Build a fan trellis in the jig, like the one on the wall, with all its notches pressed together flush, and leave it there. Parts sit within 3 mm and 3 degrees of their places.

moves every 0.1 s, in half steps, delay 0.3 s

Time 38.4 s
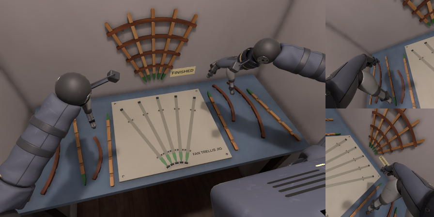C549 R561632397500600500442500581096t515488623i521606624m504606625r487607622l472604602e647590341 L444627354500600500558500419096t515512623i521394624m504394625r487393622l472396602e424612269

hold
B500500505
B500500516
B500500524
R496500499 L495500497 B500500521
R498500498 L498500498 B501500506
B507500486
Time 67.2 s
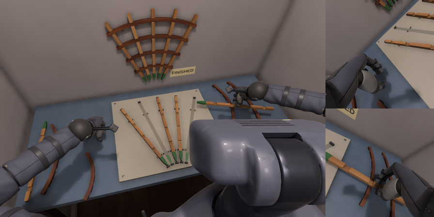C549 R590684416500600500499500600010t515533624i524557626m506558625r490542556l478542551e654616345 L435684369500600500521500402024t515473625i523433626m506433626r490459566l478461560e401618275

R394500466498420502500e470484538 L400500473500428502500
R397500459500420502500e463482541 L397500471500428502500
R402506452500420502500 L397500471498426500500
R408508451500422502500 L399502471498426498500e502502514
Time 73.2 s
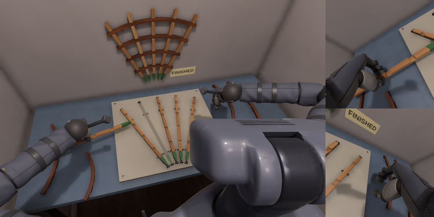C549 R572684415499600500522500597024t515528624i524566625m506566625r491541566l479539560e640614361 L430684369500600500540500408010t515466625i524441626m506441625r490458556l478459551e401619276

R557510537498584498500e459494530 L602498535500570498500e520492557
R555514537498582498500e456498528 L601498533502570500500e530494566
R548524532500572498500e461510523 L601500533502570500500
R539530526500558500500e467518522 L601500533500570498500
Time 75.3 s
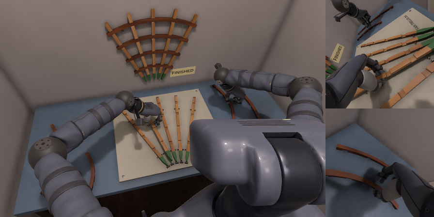C549 R596695429500600500599500513024t515528624i524566625m506566625r491541566l479539560e624619373 L495690389500600500410500456010t515466625i524442625m506441625r490457556l478459551e427628318

R500504500t500505500i500494500m500495500 L500510500
Rt500505500i500494500m500495500 L500508500t501490497i499505499m500504499
Rt500500499i500499500m500495500 Lt500497499i500502499m500501499
Rt501504499i499497499m500499499 L500500500t500501500i500499500m500499500
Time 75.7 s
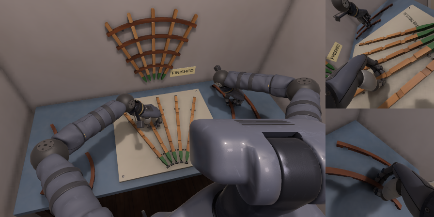C549 R596697429500600500599500513013t515533625i524560626m506561625r491541566l479539560e623620373 L495693389500600500410500456010t515466625i524442625m506441625r490457556l478459551e427630318

Rt501510497i499496498m500498498r499500498l500501498 Lt500502500i500498500m500498500
Rt501514496i499494498m500497498r499500497l501500497 Lt500503500i500497500m500497500
Rm500496498r500500497l501500497 Lt500504500i500496500m500496500
Rm500495498r500500497l501501497 Lt500505500i500495500m500495500r500502503l500501504
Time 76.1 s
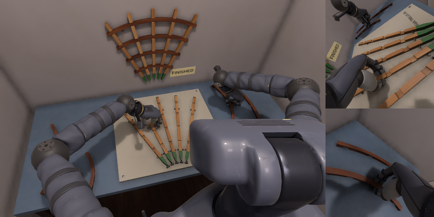C549 R596697430500600500599500513011t515532625i524558626m506558625r490541566l479539560e623620373 L495694389500600500410500456012t515467625i524440625m507440626r490457556l478459551e428630318

Ri498493498r500500497l501501497 Lr501503504l500501503
Rr500500497 Lr500500505l501502505
Rr500500497l500500498 Lr500500504l501500503
Lr500500502l500500503
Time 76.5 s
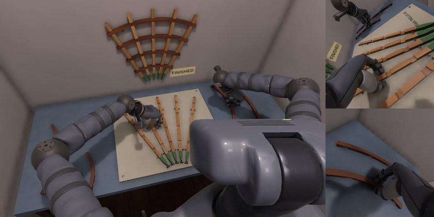C549 R596697430500600500599500513009t515534624i524558626m507559625r490541562l479540556e623620373 L495694389500600500410500456022t515472625i524435625m507435626r490458558l478459553e427630318

Rr500501497l500500498 Lr500500502l500500502
Lr500500502
Lr500500502l501500502
Rr500501499l500501499 Lt500499500r500500502
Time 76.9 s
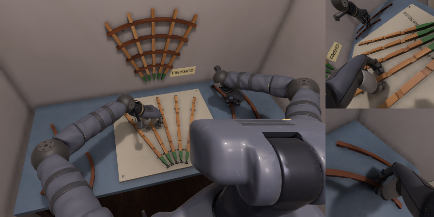C549 R596697430500600500599500513009t515534624i524558626m507559625r490540559l479540553e623620373 L495694389500600500410500456024t515473625i524434625m507434626r490459562l478460557e427630318

R500496500 L500498500
R500486500 L500490500r500501501l500501501
R500472498r499501499l500501499 L500478498r500501501
R495458495500498500500 L495468495e491474497
R484450493500492500500 L486462488500502502500e484472491
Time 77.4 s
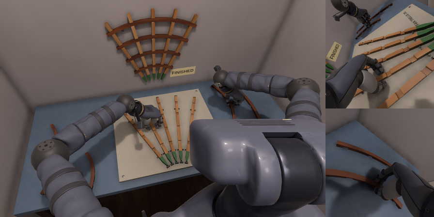C549 R596697430500600500599500513009t515534624i524558626m507559625r490542557l478541551e623619373 L495694389500600500410500456024t515472625i524434625m507434626r490459565l479460559e427630318

R462454480500478500500 L465466472498504500500e469482473
R438466468500464498500 L443476453498506500500e453486453
R415482456500452498500 L421486435500508500500
R399494447500442500500e487490506 L409496423500510500500
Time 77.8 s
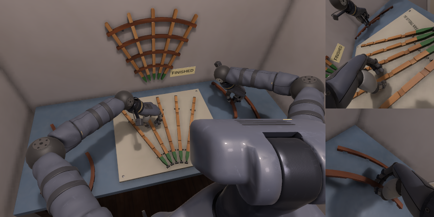C549 R593688428500600500598500518009t515534624i524558626m507559625r490543556l478542551e625615372 L493686387500600500410500457024t515472625i524434625m507434626r490460566l478461560e423625315

R395498443500438502500e479490510 L403500420500510500500
R393500444500438500500e468492516 L403500420500510498500
R393500446500438500500e464494516 L403500420498508500500
R395502445500438500500e458496517 L403502420498506500500e465500405
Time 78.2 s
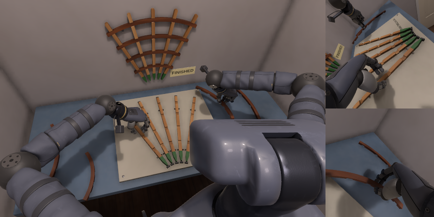C549 R573684418500600500584500554009t515534624i524558626m507559625r490543556l478542551e622613374 L475684373500600500407500462024t515472625i524434625m507434626r490460566l478461560e409625297

R395500443498438500500e454496516 L403508420498506500500e473496405
R393498444498438502500e450494517 L407514423498506500500e480494410
R395506445500440502500e446500516 L421526431e489504425
R400510449500440502500e444502514 L434528447500502500500e494504440
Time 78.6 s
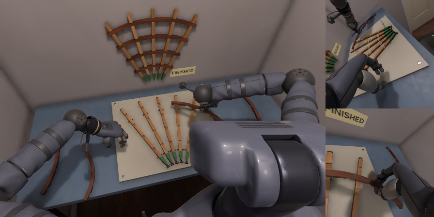C549 R550684406501600500549499587009t515534624i524558626m507559625r490543556l478542551e612612378 L453684355500600501405500468024t515472625i524434625m507434626r490460566l478461560e401624275

R413514454500448500500e449504511 L458528467e498504466
R431516463498458500500e457508508 L481520485e500504486
R455516477498474502500e474506505 L495510495
R480512489500488502500e488508502
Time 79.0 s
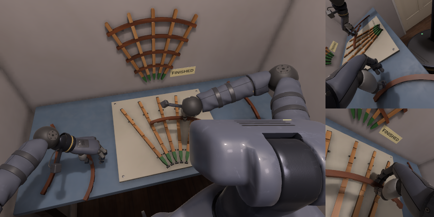C549 R527686394501600500505500600009t515534624i524558626m507559625r490543556l478542551e600612381 L436690341500600501405500470024t515472625i524434625m507434626r490460566l478461560e399625261

Rt503512497e496502501
R500500500
hold
R500500500
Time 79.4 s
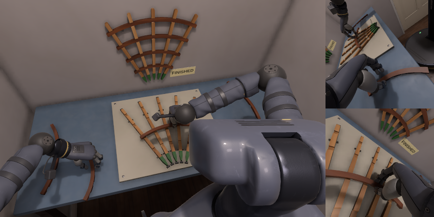C549 R518689389500600500488500599009t515534624i524558626m507559625r490543556l478542551e596613382 L435692340500600500405500470024t515472625i524434625m507434626r490460566l478461560e399625261

L500502502
R498502500 L500508500
R498504500 L498516498
R498510500 L498520500
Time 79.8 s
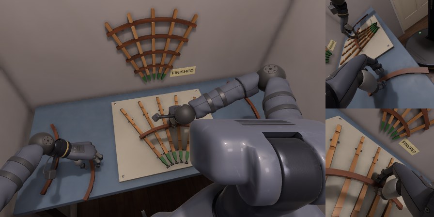C549 R518689390500600500488500599009t515534625i524558626m507559625r490543556l478542551e596613382 L435692340500600500405500470024t515472625i524434625m507434626r490460566l478461560e399625261

R500514500 L500520500t500495500i499504500m500505500
R500516500 L502514500t500494500i499505500m500506500
R500514500 L502508500t500494500i500505500m500506500
R500510500 L500504500t500495500i500505500m500506500
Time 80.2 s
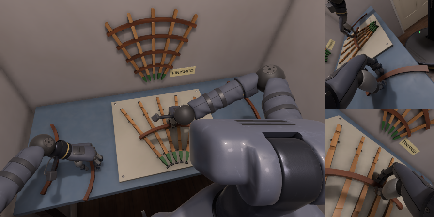C549 R518690390500600500488500599009t515534625i524558626m507559625r490543556l478542551e595614382 L435695340500600500405500470023t515472625i524434625m507434626r490460566l478461560e399626261

R500506500t501509497i500495498m499496498 Lt500495500i500505500m500506500
Rt500503499i500498499m500499499 Lt500498499i500501500m500502499
Rt500499500i500501500m500501500 Lt501493498i499502499m499503498r500500499l501500499
Rt500498500i499502500m500502500 Lt501488496i499503498m499505497r500500497l501500497
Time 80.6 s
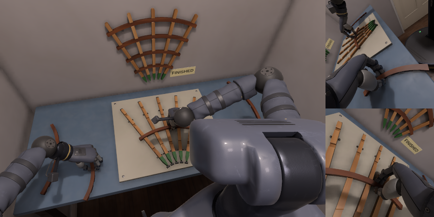C549 R518693390500600500488500599009t515534625i524558626m507559625r490543556l478542551e594616382 L435697340500600500405500470012t515467625i524440626m507440626r490460566l478461560e400627262

Rt500497500i499503500m500503500 Lt501486496i499505498m499506497
Rt500496500i500504500m500504500 Lt501487496r500500497l501500497
Rt500495500i500507500m500505500r500500503l500498504 Li499506498m500507497r500500497l501499497
Rt500497500i500505500m500504500r500499504l500499503 Lr500500497
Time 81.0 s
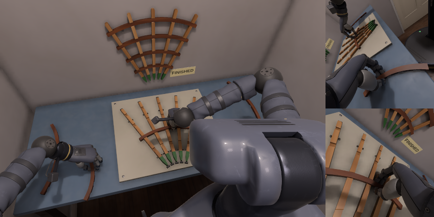C549 R518693390500600500488500599014t515532625i524560626m506560625r490543556l478542551e594616382 L435697340500600500405500470010t515466625i523441625m506441626r490460564l479461558e400627262

Rr500498507l501498505 Lr500500497l500500498
Rr500499504l501499503 Lr500499497l500500498
Rr500501503
R502494500i500499499r500500502l500500502
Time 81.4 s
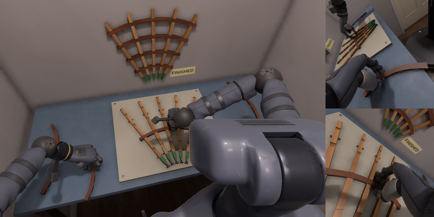C549 R518693390500600500488500599024t515527625i523567626m507566625r490542559l478540554e594616382 L435697340500600500405500470009t515465625i523441625m507441626r490460560l479460555e400627262

R502488498r500500502 Lr500499498l500499499
R501484494l500500502
R502484487r500500502
R502490479l501500501 Lt500488496r499499499l500499499
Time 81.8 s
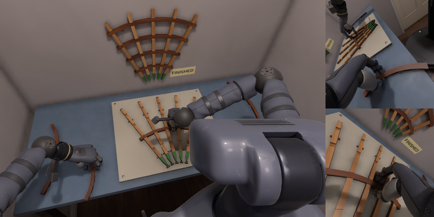C549 R518693390500600500488500599024t515527625i523566626m507566625r490541563l478539557e595616382 L435697340500600500405500470009t515465625i523441625m507441626r490459558l479460553e400627262

R502498477r500499501l501500501
R501508484
R501514494
R500512500
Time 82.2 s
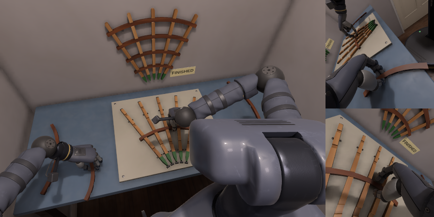C549 R518690386500600500488500599024t515527625i523566625m507566625r490541566l478539559e595615382 L435697340500600500405500470009t515465625i523441625m507441626r490458556l478459552e400627262

R500508500
R500506500i500501501
hold
hold
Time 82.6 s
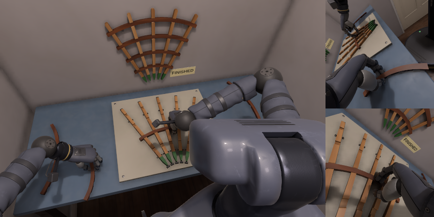C549 R518692385500600500488500599024t515527625i523565625m507566625r490540566l479539559e594616382 L435697340500600500405500470009t515465625i523441625m507441626r490458556l478459551e400627262

Ri501502501
R502504500 L500498500
R500498498i501503501 L500488500
R502488500 L500472502
R507476503500504500500e506478499 L507458503500498500500
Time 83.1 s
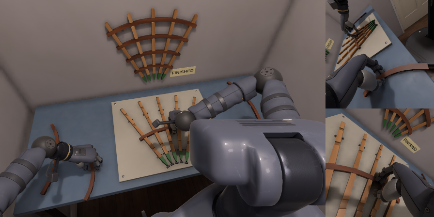C549 R518692385500600501488499599024t515527625i524565625m507566625r490540566l479539559e594616382 L435697340500600500405500470009t515465625i523441625m507441626r490458556l478459551e399627262

R517468505500508500500i500500499 L515450505500492500500
R545470512500518500500i500499499 L537454512498478500500
R573478524500530500500 L559466522498464500500e498484502
R595490530498540500500 L576482529500454500500e500486514
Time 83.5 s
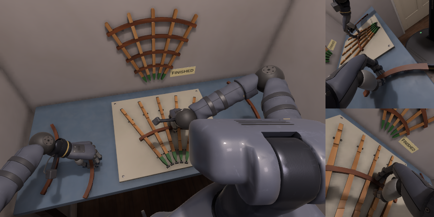C549 R520687386500600500491500600025t515527625i524567626m507566625r490540566l479539559e596613382 L436689341500600500405500468009t515465625i523441625m507441626r490458556l478459551e399625260

R608498534498544500500 L587494533500448500500e500490524
R607502532500544498500 L589500531500446500500
R601500531500542498500 L584500530500448500500
R599498531500542500500e566496470 L582500530502450500500
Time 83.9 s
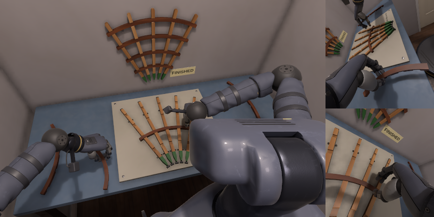C549 R536684391499600500515500599024t515527625i524567625m507566625r490540566l479539559e607611380 L449684345499600499418499443009t515465625i523441625m507441626r490458556l478459551e399622262

R601500531500542500500 L582500530502450500500e517524572
R601500533502544498500 L582500530500448500500e525536585
R608500536500546498500 L587500533500444500500e541540605
R618500538500550500500 L596498540502438500500e563538627
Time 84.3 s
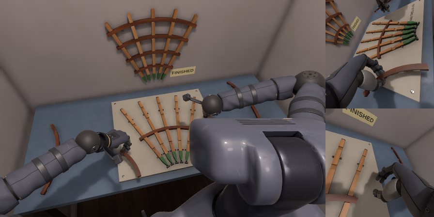C549 R562684398499600500550501587024t515527625i524567625m507566625r490540566l479539559e627612371 L471684353499600499450499414009t515465625i523441625m507441626r490458556l478459551e402624277

R627502539500552500500 L605502540502434500500e587542639
R629500540500554498500 L605506540502434500500e609542635
R627504541500554498500 L593512534500442500500e617538613
R625512539500552500500 L578516529500452500500e608534585
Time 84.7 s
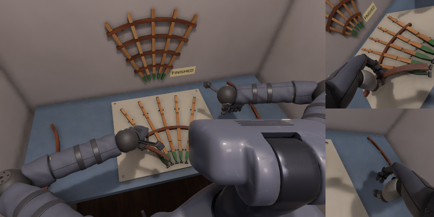C549 R588684407499600500578501562024t515527625i524567625m507566625r490540566l479539559e640613362 L492684361500600499493499400009t515465625i523441625m507441626r490458556l478459551e415632304

R612520535502548500500 L554516519500466500500
R595526530502540498500 L528512509500482502500
R564526519500528498500 L509508505502492502500
R534522510500516498500
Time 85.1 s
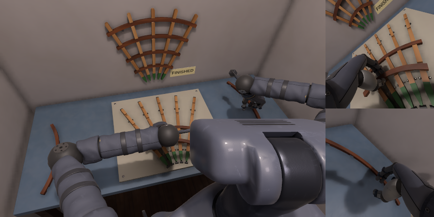C549 R616687415499600500596501526024t515527625i524567625m507566625r490540566l479539559e647615355 L509687367500600499529499404009t515465625i523441625m507441626r490458556l478459551e438640323

R513512504
R502504502 L500500498
hold
hold
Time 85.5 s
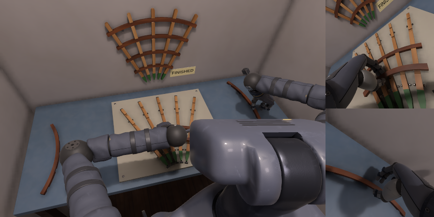C549 R625692418500600499599500512024t515527625i524567625m507566625r490540566l479539559e647617355 L511688368500600500533501405009t515465625i523441625m507441626r490458556l478459551e440641324

hold
hold
hold
R498500498
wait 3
